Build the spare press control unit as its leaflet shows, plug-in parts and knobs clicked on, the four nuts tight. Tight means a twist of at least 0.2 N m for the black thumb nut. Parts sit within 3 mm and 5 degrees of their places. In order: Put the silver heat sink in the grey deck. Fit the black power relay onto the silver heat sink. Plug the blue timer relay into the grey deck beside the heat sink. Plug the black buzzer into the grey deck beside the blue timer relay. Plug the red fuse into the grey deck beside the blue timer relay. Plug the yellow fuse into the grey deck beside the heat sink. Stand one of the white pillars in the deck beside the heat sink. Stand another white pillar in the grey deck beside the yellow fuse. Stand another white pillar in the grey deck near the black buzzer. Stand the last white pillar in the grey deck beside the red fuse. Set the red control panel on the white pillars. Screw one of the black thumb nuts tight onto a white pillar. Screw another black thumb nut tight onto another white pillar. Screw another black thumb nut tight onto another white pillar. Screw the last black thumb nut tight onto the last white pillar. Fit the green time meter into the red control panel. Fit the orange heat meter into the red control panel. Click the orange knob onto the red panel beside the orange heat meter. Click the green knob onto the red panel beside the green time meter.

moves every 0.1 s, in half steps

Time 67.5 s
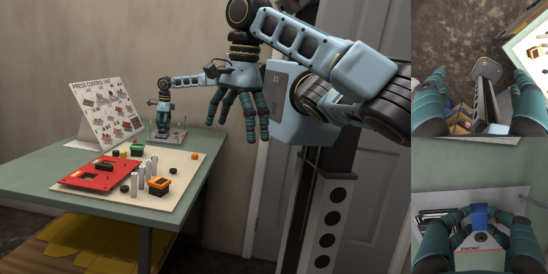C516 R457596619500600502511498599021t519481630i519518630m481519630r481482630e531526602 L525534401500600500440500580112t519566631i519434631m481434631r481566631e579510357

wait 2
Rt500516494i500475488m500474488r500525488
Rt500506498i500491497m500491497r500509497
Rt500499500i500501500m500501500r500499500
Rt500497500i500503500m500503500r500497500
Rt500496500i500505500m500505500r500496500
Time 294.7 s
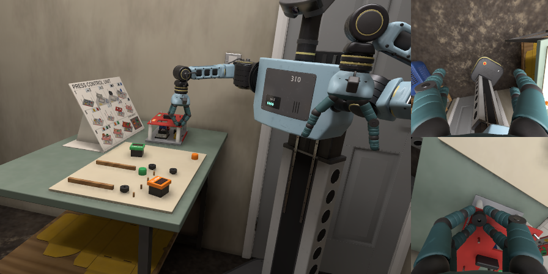C516 R480579582500600500405500468012t519486631i519514631m481514631r481486631e549517613 L580534403500600500409500541112t519566631i519434631m481434631r481566631e649510390

R502498501500512500500
R502500501500530500500t500506500i500495500m500494500r500505500
R502500501500554500500t500506500i500495500m500494500r500505500
R500500500500588500500i500495500m500494500r500505500e497506501
R500498500500618500500t500503499i500497499m500496499r500503499
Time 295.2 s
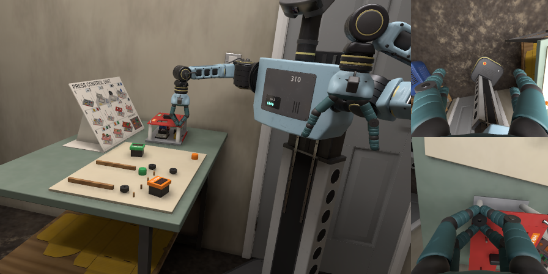C516 R480579582500600500400500504000t519494632i519508632m481507632r481493631e549516613 L580534403500600500409500541112t519566631i519434631m481434631r481566631e649510390

R500500500500638500500t500508496i500488495m500488495r500511495e499508502
R502500501500646500500t499513493i500482491m500481490r500518491
R502500501500648500500t499514492i500480489m500479488r500520489e501504503
R502498501500648500500t500514493e502504501
R502498501500648500500r500518490e504510499
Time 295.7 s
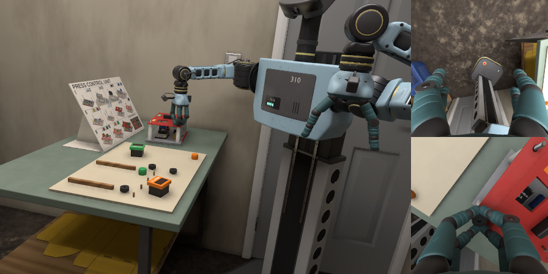C516 R480579582501600500455501589000t519495631i519506631m481506631r481495631e549517613 L580534403500600500409500541112t519566631i519434631m481434631r481566631e649510390

R502498501500648500500
R502498501500648500500e506510500
R502498501500648500500
R500498500502648501500e502506501
R500498500502648501500
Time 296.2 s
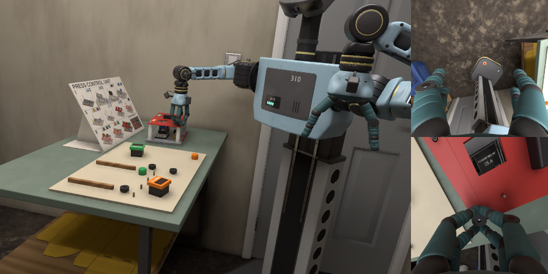C516 R480579582500600499558500581000t519495631i519506631m481505631r481495631e549518613 L580534403500600500409500541112t519566631i519434631m481434631r481566631e649509390

R500498500502648501500e502506501
R500498500500648500500
R500498500500648500500e500510500
R500498500500648500500
R500498500500648500500m500480489e502510501
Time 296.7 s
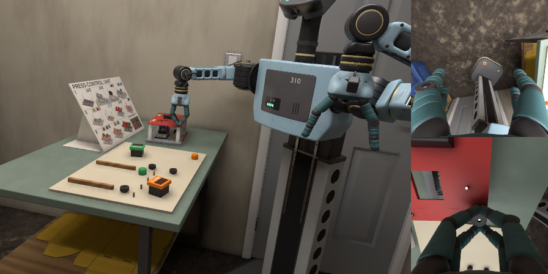C516 R480579582500600500599500486000t519495631i519506631m481506631r481496630e550520613 L580534403500600500409500541112t519566631i519434631m481434631r481566631e649510390

R500498500500648500500e502508501
R500498500500648500500e500510500
R499498502500648500500e500508500
R502500501500648500500e501512498
R502500501500648500500t499512494
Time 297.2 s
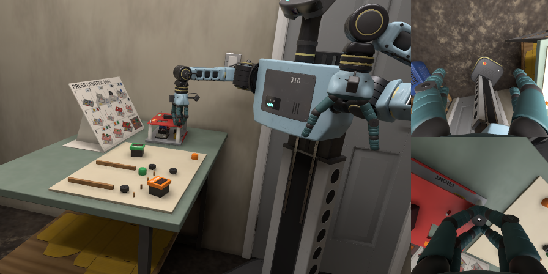C516 R480579582500600500534501406000t520496631i519504630m481506632r481498629e550521613 L580534402500600500409500541112t519566631i519434631m481434631r481566631e649510390

R502500501500650500500e498506499
R501500503500650500500t499509496i500489494m500485492r500510495e498510499
R501500503500650500500t499510495i500487493m500483491
R501498503500640500500t499511494i500487493m500480489r500512493e500510500
R502500501500600500500t499513493i500486492m500480489r500513492
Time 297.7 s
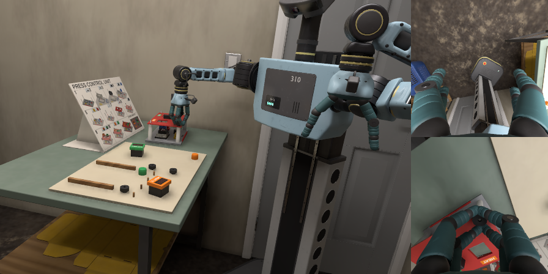C516 R480579582500600501442501419000t519494631i519502629m481507632r481500628e550523613 L580534403500600500409500541112t519566631i519434631m481434631r481566631e649510390

R500500500500554500500t499515493i500485492r500513493
Rm500478488
hold
hold
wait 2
R500500500500496500500t500513493i500489493m500480489r500509494
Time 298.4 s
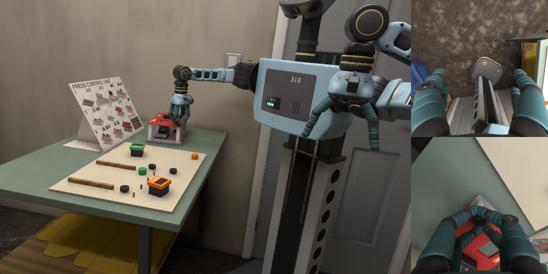C516 R480579582500600501425501434000t519492632i519502629m481509632r481500628e549524613 L580534403500600500409500541112t519566631i519434631m481434631r481566631e649510390

R500500500500492500500t500501497i500502499m500494495r500496500
R500500500500482500500t500488499i500518502m500510499r500481503
R500498500500474500500t500484499i500523503m500515499r500475503
R497498503500464500500i500526503r500472504
R491500508500460500500t500492500i500518501e496502501
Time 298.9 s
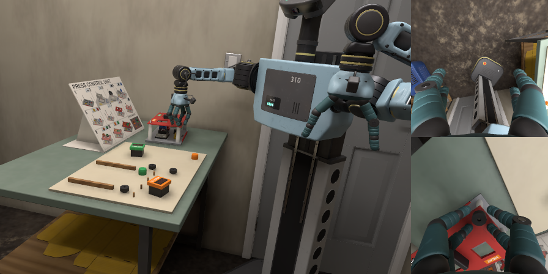C516 R479579582500600501437501422030t519477631i519523631m481522631r481476631e549523613 L580534403500600500409500541112t519566631i519434631m481434631r481566631e649510390

R491500508500464500500i500506500r500494500
R492500506500472500500i500500501r500501500
R491498503500470500500i500498500m500501500r500502500
R487498502500462500500i500498500r500502500
R485498501500458500500
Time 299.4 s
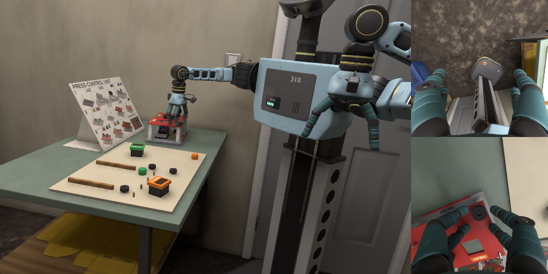C516 R477579583500600501460501408035t519475631i519526631m481525631r481475631e547523613 L580534403500600500409500541112t519566631i519434631m481434631r481566631e649510390

R487500500500464500500
R493500502499476502500
hold
hold
hold
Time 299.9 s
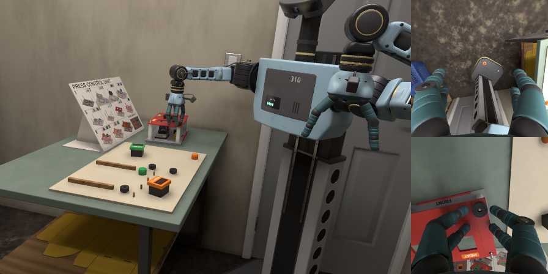C516 R475579583500600500473500404034t519475631i519525631m481525631r481475631e546522613 L580534403500600500409500541112t519566631i519434631m481434631r481566631e649510390

hold
Rt500505500i500495500m500495500r500505500
hold
Rt500505500i500495500m500495500r500505500
Rt500505500i500495500m500495500r500505500
Rt500505500i500495500m500495500r500505500
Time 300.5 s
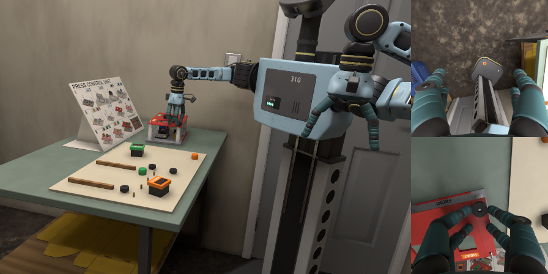C516 R475579583500600500473500404024t519480631i519521631m481519631r481480631e546522613 L580534403500600500409500541112t519566631i519434631m481434631r481566631e649510390

Rt499500500i500500499m500495500r500505500
Rm500495500r500505500
Rm500495500r500505500
Rm500495500r500505500
Ri500501500m500495500r500505500
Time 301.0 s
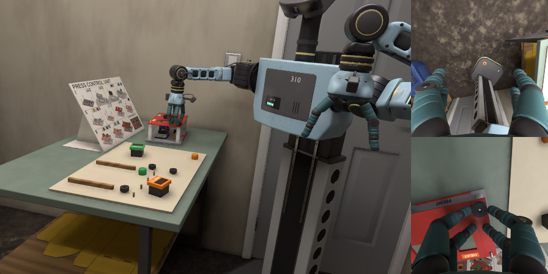C516 R475579583500600500473500404025t518480631i519521631m481513631r481487631e546522613 L580534403500600500409500541112t519566631i519434631m481434631r481566631e649510390

Rm500495500r500505500
Rm500495500r500505500
Rm500495500r500505500
Rt501506498i500492498m500492496r500508496
Rt501517493i500476490m500478486r500522486
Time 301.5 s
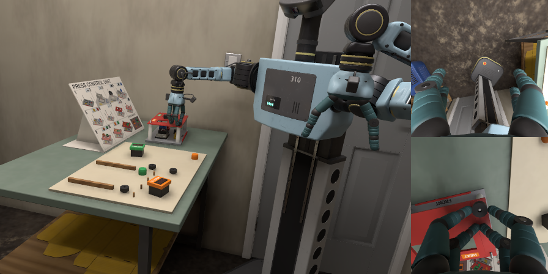C516 R475579583500600500473500404024t518481631i519521631m481506631r481493631e546522613 L580534403500600500409500541112t519566631i519434631m481434631r481566631e649510390

Rt500526487i500463480m500466474r500534474
R500498500500502500500t500527486i500462477m500465472r500535472
R502498501500518500500e500506500
R503498505500536500500
R504498506500552500500
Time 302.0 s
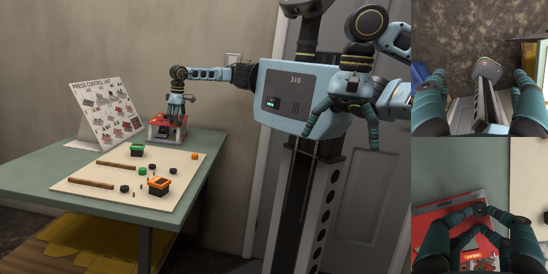C516 R475579583500600500468500405019t518483630i519519630m481505630r481495630e546522613 L580534403500600500409500541112t519566631i519434631m481434631r481566631e649510390

R506498508501562498500e504506499
R508498507501564498500e504506499
R511498506500560500500e507508498
R510498501500542500500
hold
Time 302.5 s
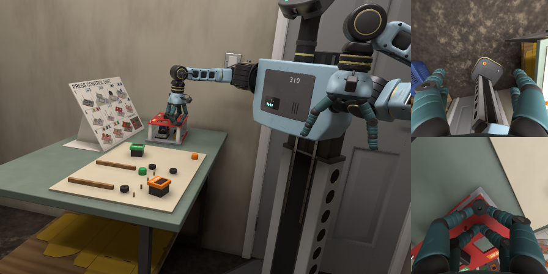C516 R476579586500600501431500428017t517484630i519517630m481505630r481495630e547523613 L580534403500600500409500541112t519566631i519434631m481434631r481566631e649510390

hold
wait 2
Rt501513495i500480492m500480489r500519489
Rt500501500i500501500m500499500r500499500
Rt500498500i500502500m500502500r500498500
Rt500496500i500504500m500504500r500496500
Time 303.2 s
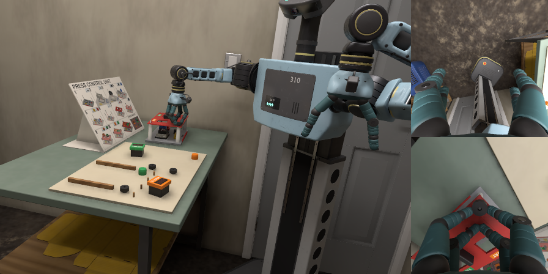C516 R476579586500600500428500430022t517482630i519520630m481506631r481493630e548523613 L580534403500600500409500541112t519566631i519434631m481434631r481566631e649510390

Rt501491500i500508500m500514500r500486500
Rt501490500i500510500m500517500r500484500
Rt502494501i500505501r500486501
Rt501501501i500499501
Rm500504500
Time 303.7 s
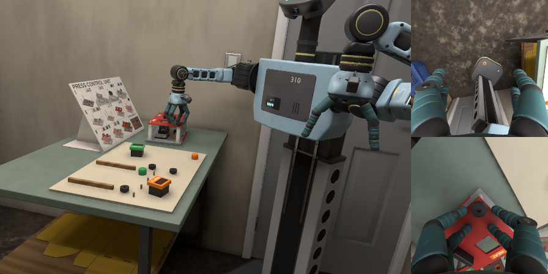C516 R476579585500600500428500430039t518472631i519527631m481523631r481477631e548523613 L580534403500600500409500541112t519566631i519434631m481434631r481566631e649510390

hold
Ri500499500r500499500
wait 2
R499498497500478500500
R497498495500458500500
R496498492500452500500
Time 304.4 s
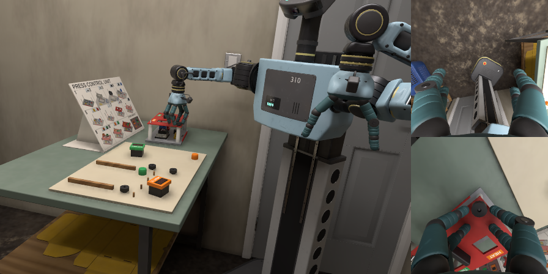C516 R476579585500600500436500424034t518475631i519525631m481525631r481475631e547523613 L580534403500600500409500541112t519566631i519434631m481434631r481566631e649510390

R498500493500456500500e492498499
R498500493500454500500
R498500493500450500500
R499500496500460500500
hold
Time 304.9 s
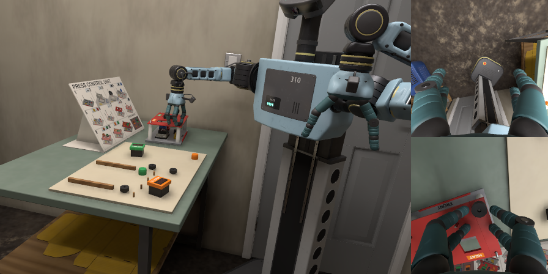C516 R475579583500600500465501406034t518475631i519525631m481525631r481475631e546522613 L580534403500600500409500541112t519566631i519434631m481434631r481566631e649510390

hold
hold
hold
Rt500505500i500495500m500496500r500505500
hold
Rt500506500i500495500m500496500r500505500
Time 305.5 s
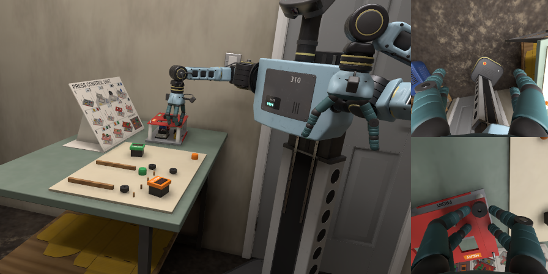C516 R475579583500600500468500405029t518477631i519523631m481523631r481477631e546522613 L580534403500600500409500541112t519566631i519434631m481434631r481566631e649510390

Rt500505500i500495500m500496500r500505500
Rt500506500i500495500m500496501r500505500
Rt500500499i500500499m500496501r500505500
Rt500500499i500500499m500496500r500505500
Rm500494500r500505500
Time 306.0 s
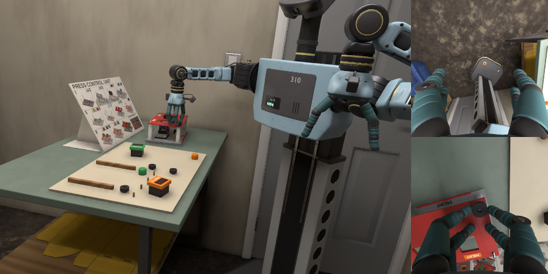C516 R475579583500600500468500405024t518481631i519521631m481517631r481485631e546522613 L580534403500600500409500541112t519566631i519434631m481434631r481566631e649510390

Rm500494500r500505500
Rm500495500r500505500
Ri500501500m500494500r500505500
Rm500494500r500505500
Rm500494500r500505500
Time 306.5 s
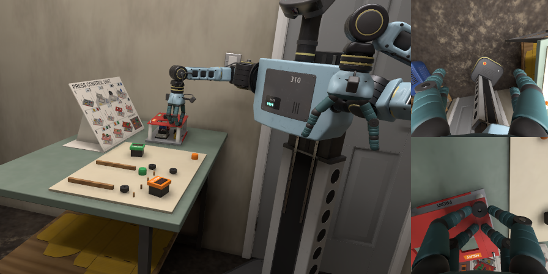C516 R475579583500600500468500405025t518481631i519521631m481509631r481492631e546522613 L580534403500600500409500541112t519566631i519434631m481434631r481566631e649510390

Rt500505499i500493498m500493497r500507497
Rt500515494i500477491m500479488r500521488
Rt500524488i500465481m500468476r500532476
R502498501500508500500e502506501
R503498503500526500500t500524488i500464479m500467474r500533474e503510499
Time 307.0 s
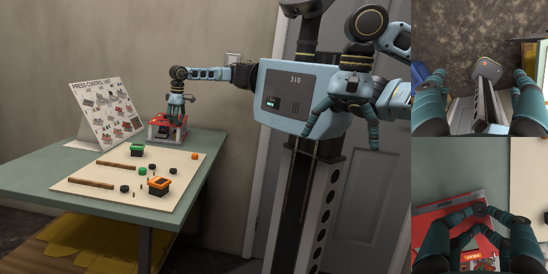C516 R475579584500600500468500405019t518483630i519518630m481505630r481495630e546522613 L580534403500600500409500541112t519566631i519434631m481434631r481566631e649510390

R504496506500544500500t501525487i500462477m500466472r500534472
R506496508500558500500
R506498508500562500500m500466473
R508498507500562500500e509506499
R510496501500550500500
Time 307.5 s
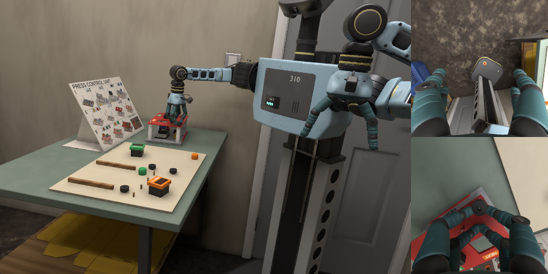C516 R475579586500600500435500424017t518484630i519517630m481505630r481496630e547523613 L580534403500600500409500541112t519566631i519434631m481434631r481566631e649510390

R511496497500532500500
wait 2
R506496494
hold
Rt501519491i500472485m500473481r500527481
Rt500507498i500490496m500490495r500510495
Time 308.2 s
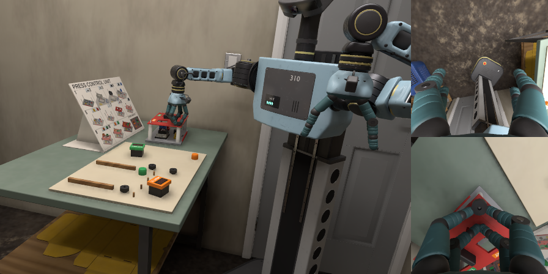C516 R476579586500600500426500433017t517484630i519517630m481505630r481495630e548523613 L580534403500600500409500541112t519566631i519434631m481434631r481566631e649509390

Rt500499500i500501500m500501500r500499500
Rt501497500i500503500m500503500r500497500
Rt501495500i500504500m500505500r500495500
Rt501490500i500510500m500516500r500483500
Rt501490501m500516501
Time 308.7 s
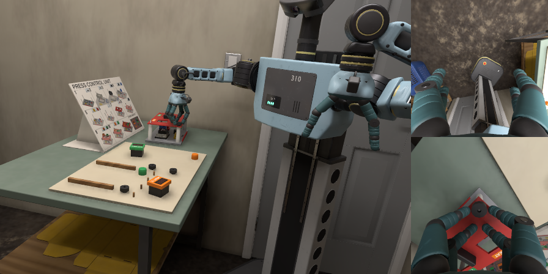C516 R477579585500600500425500433030t517477630i519523630m481512631r481488630e548523613 L580534402500600500409500541112t519566631i519434631m481434631r481566631e649509390

Rt501496501i500503501r500487501
Rt501502500
Ri500497500m500503500r500497500
Ri500498500
Rt500501500
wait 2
R499500497500478500500
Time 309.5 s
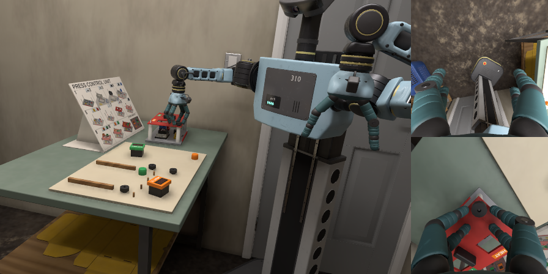C516 R477579585500600500425500433034t519475631i519525631m481525631r481475631e548523613 L580534403500600500409500541112t519566631i519434631m481434631r481566631e649509390

R497500495500458500500
R496500492500448500500e491498501
R496498492500450500500
R496498492500446500500
R498498493500444500500
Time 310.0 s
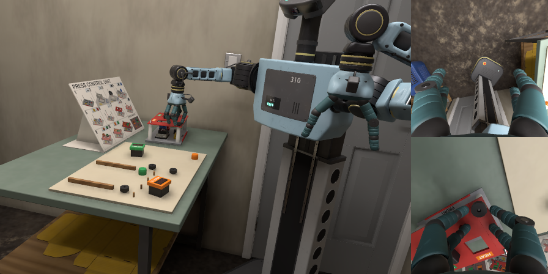C516 R476579584500600500451500413034t519475631i519525631m481525631r481475631e546523613 L580534403500600500409500541112t519566631i519434631m481434631r481566631e649510390

R499500496500458500500
hold
hold
R500500500500498500500
hold
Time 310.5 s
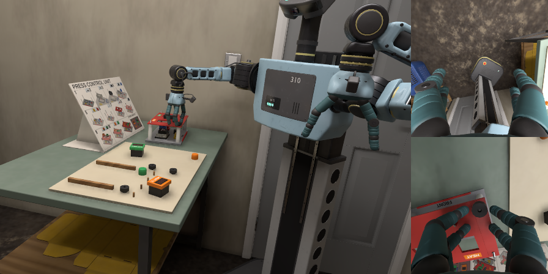C516 R475579583500600500468500405034t519475631i519525631m481525631r481475631e546522613 L580534403500600500409500541112t519566631i519434631m481434631r481566631e649510390

hold
hold
Rt500504500i500495500m500495500r500504500
hold
Rt500504500i500495500m500495500r500504500
Rt500504500i500495500m500495500r500504500
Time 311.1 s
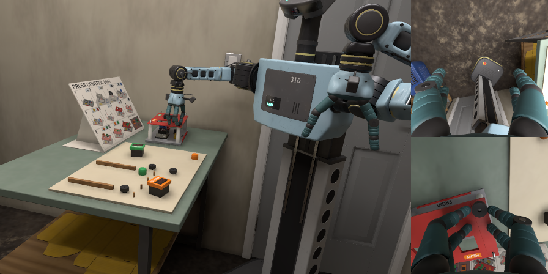C516 R475579583500600500468500405027t519478631i519521631m481521631r481478631e546522613 L580534403500600500409500541112t519566631i519434631m481434631r481566631e649510390

Rt500504500i500495500m500495500r500504500
Rt500504500i500501500m500495500r500504500
Rt500499500i500501500m500495500r500504500
Rm500495500r500504500
Rm500495500r500504500
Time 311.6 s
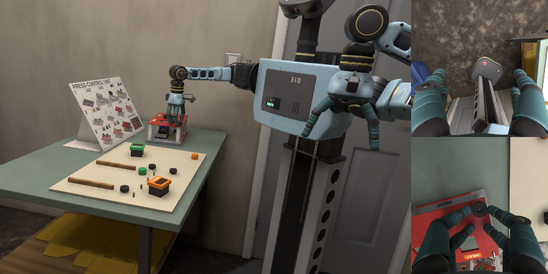C516 R475579583500600500468500405025t519480631i519521631m481514631r481484631e546522613 L580534403500600500409500541112t519566631i519434631m481434631r481566631e649510390

Rm500495500r500504500
Rm500495500r500504500
Rm500495500r500504500
Rm500495500r500504500
Rr500504500
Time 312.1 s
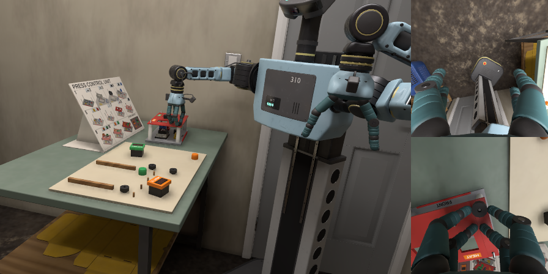C516 R475579583500600500468500405025t519480631i519521631m481507631r481490631e546522613 L580534403500600500409500541112t519566631i519434631m481434631r481566631e649510390

Rr500504500
Ri500499499r500501500
Rt500510497i500483494m500484492r500515493
Rt500521492i500468485m500470480r500528482
Rt500527486i500460475m500463469r500537471
R502498501t500525487r500536472
R502498501500510500500t500525487i500461475m500464470e500508500
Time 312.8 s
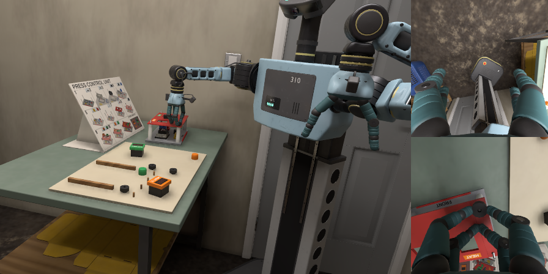C516 R475579583500600500468500405018t518483630i519518630m481503630r481493630e546522613 L580534403500600500409500541112t519566631i519434631m481434631r481566631e649510390

R503498503500528500500e504510499
R504498506500544500500
R506498508500558500500
R508498509500562500500
R508498509502564501500e511506499
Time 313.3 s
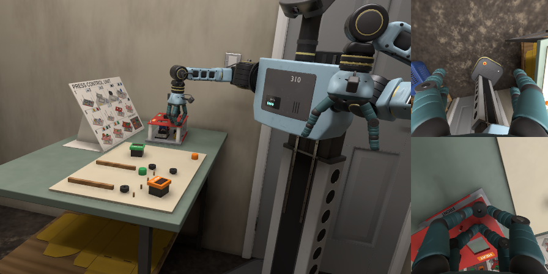C516 R476579584500600500446500416019t517483630i519518631m481503630r481493630e547523613 L580534403500600500409500541112t519566631i519434631m481434631r481566631e649510390

R506498506502550501500
R505498504500532500500
hold
hold
hold
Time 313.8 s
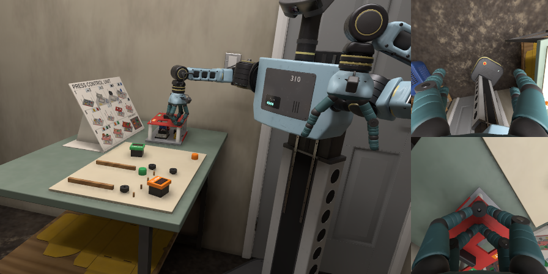C516 R476579585500600500425500433019t517483630i519518631m481503630r481493630e548524613 L580534403500600500409500541112t519566631i519434631m481434631r481566631e649509390

hold
Rt501513495i499478491m500479488r500520489
Rt501500500i500499500m500500501r500499500
Rt500498500i500502500m500502500r500498500
Rt500496500i500504500m500504500r500496500
Rt500491500i500508499m500514499r500486500
Rt501489500i500509499m500519499r500485500
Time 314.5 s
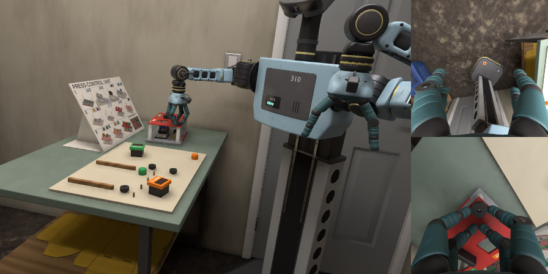C516 R477579585500600500425500434029t517477630i519523631m481509631r481488631e548524613 L580534403500600500409500541112t519566631i519434631m481434631r481566631e649509390

Rt501495501i500504500m500516500
Rt501502501i500499500m500510500
Rr500497500
hold
hold
hold
